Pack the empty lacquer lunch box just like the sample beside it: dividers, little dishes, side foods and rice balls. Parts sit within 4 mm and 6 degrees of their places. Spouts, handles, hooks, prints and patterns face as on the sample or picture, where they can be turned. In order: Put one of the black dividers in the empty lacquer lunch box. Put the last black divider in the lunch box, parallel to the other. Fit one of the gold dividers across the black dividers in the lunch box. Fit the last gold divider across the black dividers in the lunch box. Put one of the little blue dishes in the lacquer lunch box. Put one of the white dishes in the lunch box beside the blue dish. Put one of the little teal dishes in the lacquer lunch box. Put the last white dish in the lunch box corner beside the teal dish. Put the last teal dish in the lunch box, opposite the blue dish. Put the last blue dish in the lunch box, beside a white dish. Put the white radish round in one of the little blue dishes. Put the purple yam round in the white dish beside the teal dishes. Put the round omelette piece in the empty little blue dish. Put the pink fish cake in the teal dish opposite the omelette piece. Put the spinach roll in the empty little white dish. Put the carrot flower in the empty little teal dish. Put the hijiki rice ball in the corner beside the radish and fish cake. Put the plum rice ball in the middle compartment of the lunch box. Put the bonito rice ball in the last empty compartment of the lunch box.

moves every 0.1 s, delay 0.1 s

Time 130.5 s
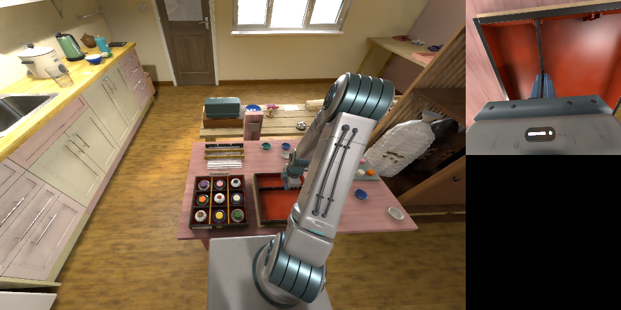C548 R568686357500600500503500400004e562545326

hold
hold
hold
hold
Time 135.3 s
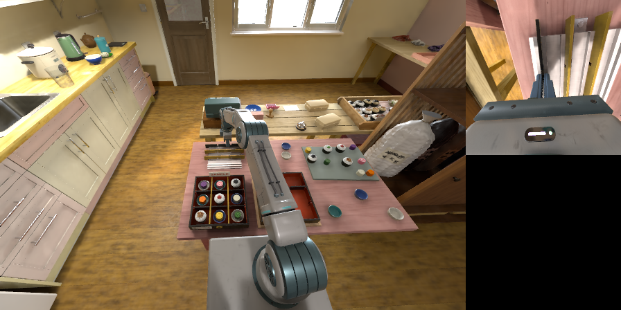C548 R493687436500600500503500400004e516594358

R501472499
R504458495
R510455487
R520462473499500501500
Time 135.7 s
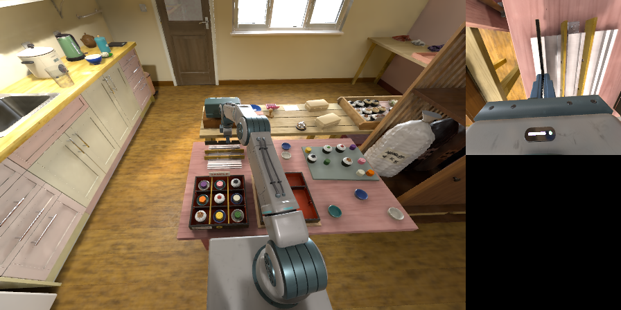C548 R494674434500600500503500400004e519582354

R530475459
R536488452
R538496449
R538500448500500501500
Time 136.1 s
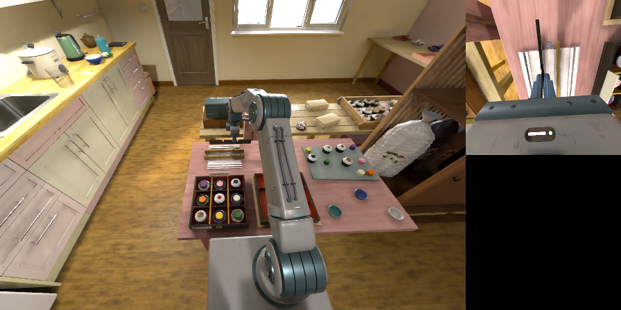C548 R507665417499600500503500400004e528558343

R539500448
R539500447499500501500
R538500448e517472471
R538500448
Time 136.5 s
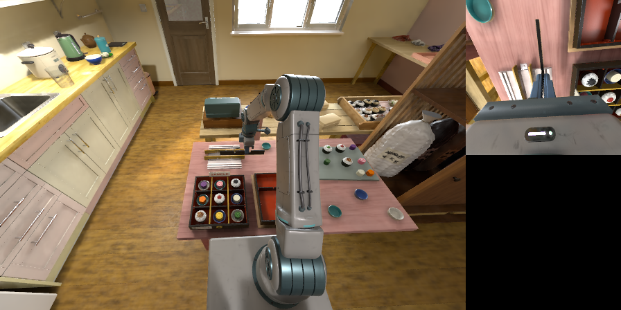C548 R523665395498600500503500400004e538544330

R538500448
R538500448499500501500
R538500449
R538500449
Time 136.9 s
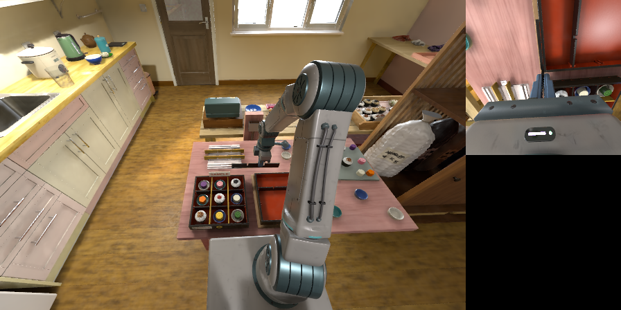C548 R539665373497600500503500400004e546535318

R538500449
R539500449500500501500
R538501449
R535509453
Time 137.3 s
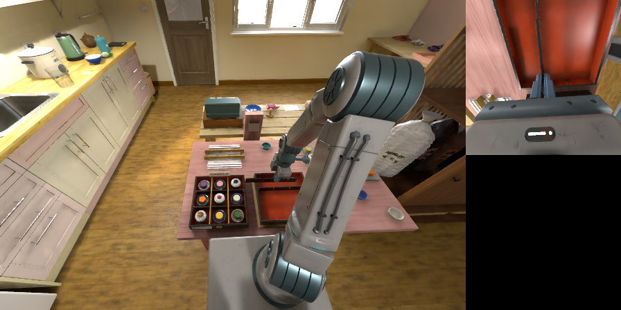C548 R555665351495600500503500400004e553529305

R529518461
R518523476
R509521489
R502513497
